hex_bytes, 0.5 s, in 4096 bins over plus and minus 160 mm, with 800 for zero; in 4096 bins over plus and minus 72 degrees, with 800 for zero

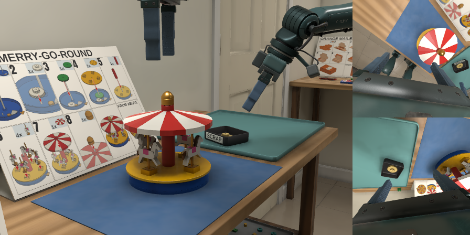R 179 159 884, -47 87 14, -28 0 -96, 110. L -24 25 607, 0 100 0, 16 0 99, 110. Base. Camera 293, 0 22 98, 100 1 0

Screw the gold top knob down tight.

80080080080080080000E7F87AD7E97FD8077D1000800800800
